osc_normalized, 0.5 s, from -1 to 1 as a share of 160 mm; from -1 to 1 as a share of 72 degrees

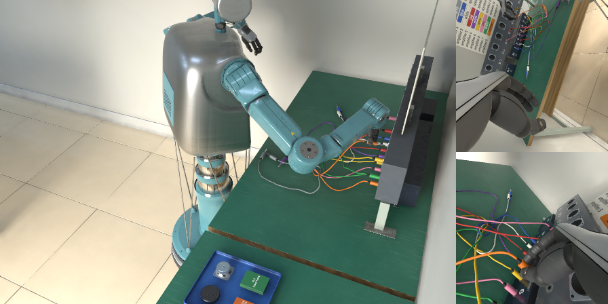R 515 -351 165, 8 -2 -100, 70 71 4, 8, tips 14 33 124, 21 56 125, 4 56 126. L 369 440 203, 31 14 -94, -40 92 0, 24, tips 15 -27 124, 21 -66 125, 4 -66 125. Base. Camera -343 -1375 1114, 23 75 -62, 95 -32 -4

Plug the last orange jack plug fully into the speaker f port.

[0.075, -0.059, 0.004, 0.000, 0.000, 0.008, 1.00, 0.000, 0.000, 0.000, 0.000, 0.000, 0.000, 0.000, 0.000, 0.000, 0.000, 0.000, 0.000, 0.000, 0.000, 0.000, 0.49, 0.000, 0.000, 0.000, 0.000, 0.000, 0.000, 0.000, 0.000, 0.000, 0.000, 0.000, 0.000]
